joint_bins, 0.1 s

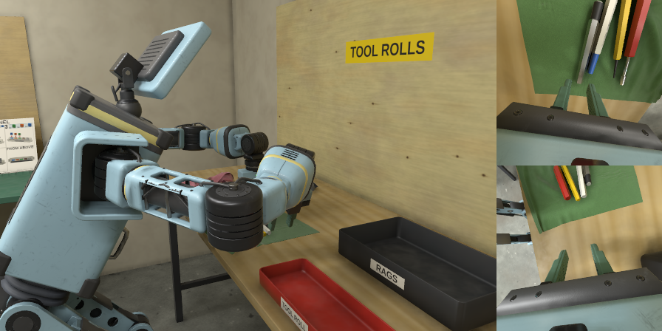R joints 112 67 -78 114 105 -76 -46, 467 -258 99, 1 43 -90, 100 1 2, 44. L joints 115 18 -85 89 84 -93 -23, 529 46 52, 0 0 -100, -100 5 0, 30. Torso joints 348. Base. Camera 11 -1136 501, 37 90 -24, 92 -39 -2

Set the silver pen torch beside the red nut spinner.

126 129 129 128 130 129 117 101 128 128 128 128 128 128 128 69 128 128 128 128
